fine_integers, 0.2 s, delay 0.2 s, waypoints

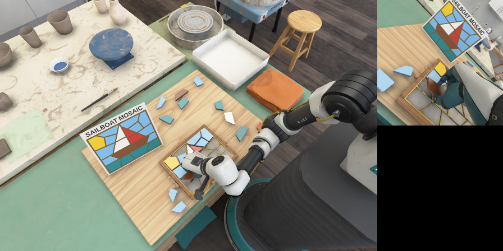R 318 -408 68, 1 -3 -100, 20 -98 3, 14, tips 15 26 124, 15 65 125, 6 44 63, -10 42 57, -22 42 51. Base. Camera 499 -209 924, -32 -37 -87, -73 68 -1
31786,-40817,6792,30992,3122,104,1396,1452,2567,12441,1531,6481,12548,638,4443,6288,-1001,4166,5687,-2186,4153,5121,0,0,0

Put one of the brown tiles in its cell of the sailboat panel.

27710,-40631,6084,31132,1251,-53,30,1609,4062,12043,1772,5018,12047,638,4463,6246,-1001,4266,5587,-2155,4173,5065,4,13,2
